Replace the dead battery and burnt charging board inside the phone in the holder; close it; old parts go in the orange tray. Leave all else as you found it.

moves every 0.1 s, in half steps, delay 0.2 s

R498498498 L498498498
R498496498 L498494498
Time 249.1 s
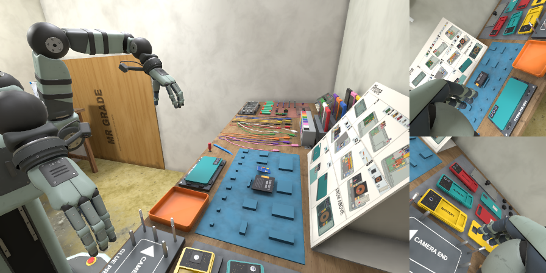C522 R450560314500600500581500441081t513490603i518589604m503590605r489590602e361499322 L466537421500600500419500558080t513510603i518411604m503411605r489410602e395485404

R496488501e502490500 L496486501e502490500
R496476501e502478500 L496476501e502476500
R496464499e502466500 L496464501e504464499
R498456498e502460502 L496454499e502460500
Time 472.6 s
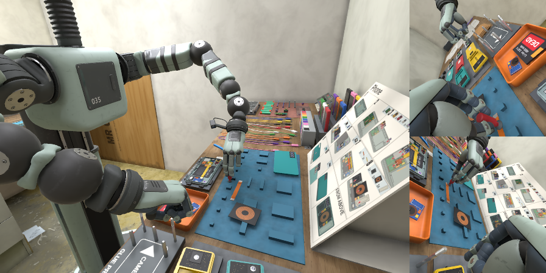C522 R482571326519598510587479544000t518537568i515539604m505536563r491534556e404480295 L516581375497599487525513596004t512469605i520452605m505452605r491464547e497500457

Lt501492498i498505498m500503499
hold
hold
L502508500503498497500
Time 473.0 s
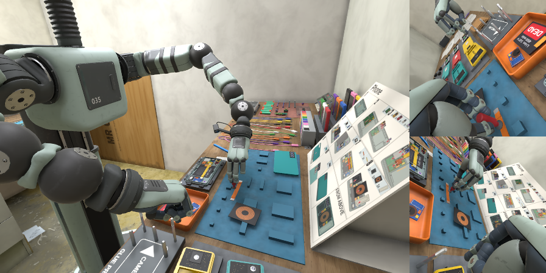C522 R482571326519598510587479545000t518537568i515539604m505536563r491534556e404480295 L517584375498599488526513596005t512470605i520452605m505453605r491464547e497501456

L506520501
L504522501503498497500
L501518504
L498510502500500500500
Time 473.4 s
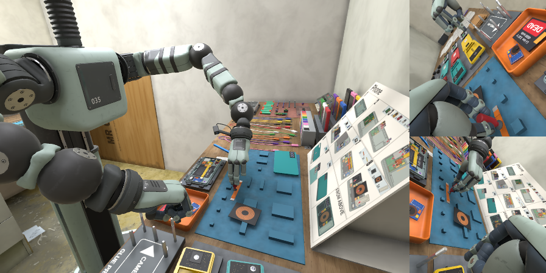C522 R482571326519598510587479544000t518537568i515539604m505536563r491534556e404480295 L517587375499599489525511596005t512470605i519452605m505453605r491464547e497503455

L499504504
L499496504t502490497i499506498
L499488504t502488496i499507498
L498478502t502490497i499506498
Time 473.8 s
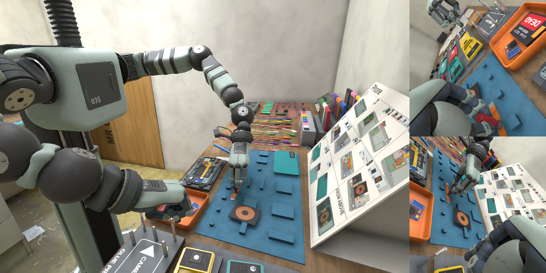C522 R482571326519598510587479544000t518537568i515539604m505536563r491534556e404480295 L518588374499599490525510596005t512470605i519452605m505453605r491464547e497503454

L497472503t501491497
L497478503
hold
hold
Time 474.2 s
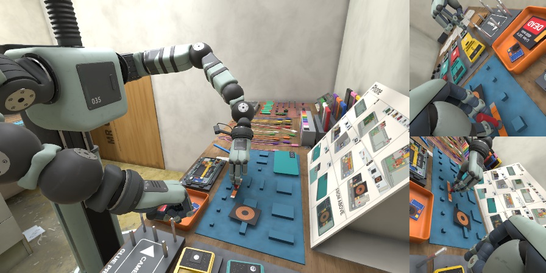C522 R482571326519598510587479545000t518537568i515539604m505536563r491534556e404480295 L518584375499599490525510596005t512470605i519452605m505452606r491464547e497500455

hold
hold
L497486503
L492476508e501490512
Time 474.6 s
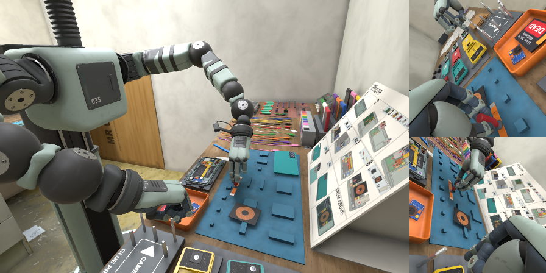C522 R482571326519598510587479544000t518537568i515539604m505536563r491534556e404480295 L518584375499599490525510596005t512470605i519452605m505453606r491464547e497500455

L477474524e501482531
L460480540e500478545
L445488556e497474558
L437494564t502490497m500503498e494478565
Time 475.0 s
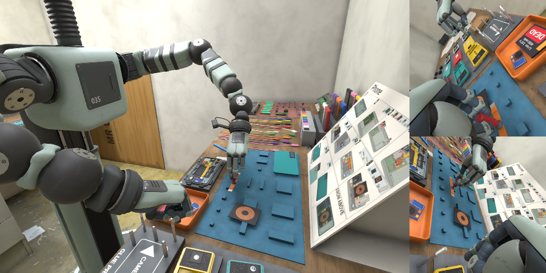C522 R482571326519598510587479545000t518537568i515539604m505536563r491534556e404480295 L514580377499599490525510596005t512470605i519452605m505453606r491464547e497496462

L431498567500498500500t502489496i499507497m500504498e492486565
L431500567t502487496
L438502559
L448506549
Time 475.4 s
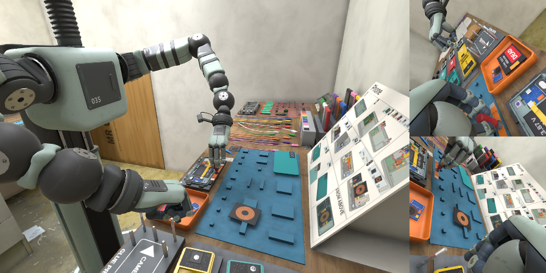C522 R482571326519598510587479544000t518537568i515539604m505536563r491534556e404480295 L501579390500599490524510597004t512470605i520452605m505453605r491464547e495491476

L466514532t501490497
L485518516t501492498i499506498m500503499
L495514505t501492497
hold
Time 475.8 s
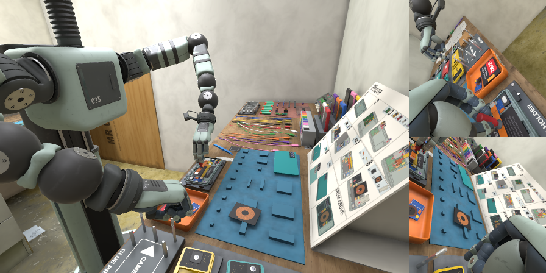C522 R482571326519598510587479545000t518537568i515539604m505536563r491534556e404480295 L492581399500599490524510597004t512469605i520452605m505452605r491464547e494492482

hold
hold
L500502502500496500500
L504504501498494500500
